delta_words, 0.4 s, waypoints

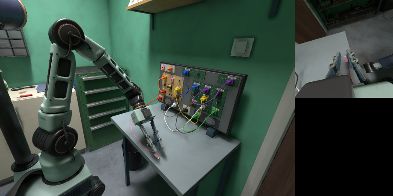R 49 422 481, 42 70 -58, -81 0 -59, 25. Base. Camera 488, 1 37 93, 100 -2 0

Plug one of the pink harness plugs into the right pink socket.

R left 7 down 24 away 8 ccw 3 B500500500
